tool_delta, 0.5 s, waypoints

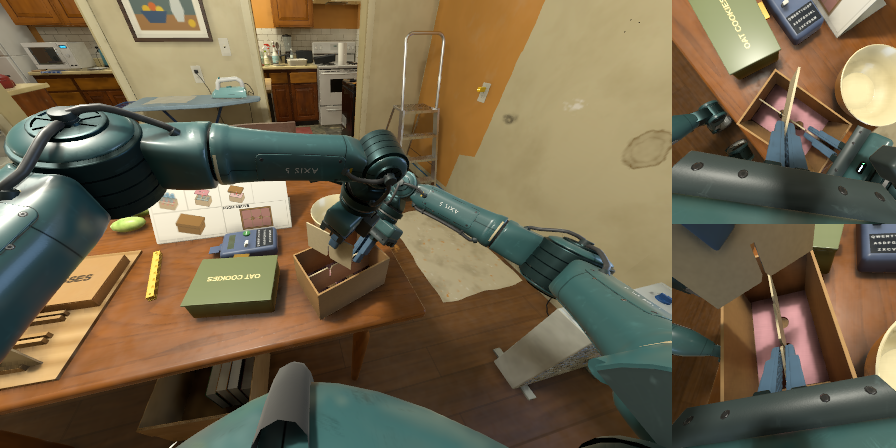R 53 431 388, -53 79 -32, -53 -1 85, 7. L 1 324 333, -29 93 21, 59 1 81, 2. Base. Head -9 40. Camera 1267, 0 64 77, 100 0 0

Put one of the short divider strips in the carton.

R500500500500500500502 L493503519500500501498 B500500500
